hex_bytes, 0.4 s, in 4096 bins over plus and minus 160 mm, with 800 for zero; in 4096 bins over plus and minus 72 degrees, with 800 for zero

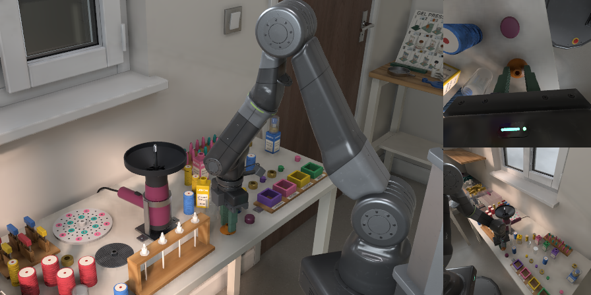R 36 811 1125, 0 100 0, 52 0 -85, 26. Base. Camera 831, 1 46 89, 100 -2 0

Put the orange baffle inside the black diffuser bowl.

8037FF7FA800800800FFE800800800
